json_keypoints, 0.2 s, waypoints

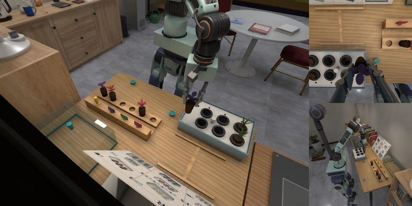R 378 344 207, 0 0 -100, 40 -92 0, 35. Camera 812 505 644, -53 -43 -73, -65 76 3
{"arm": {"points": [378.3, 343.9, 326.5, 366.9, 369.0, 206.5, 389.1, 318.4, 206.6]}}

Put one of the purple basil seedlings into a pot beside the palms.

{"arm": {"points": [360.7, 393.4, 326.4, 354.0, 415.1, 206.4, 368.9, 371.3, 206.5]}}
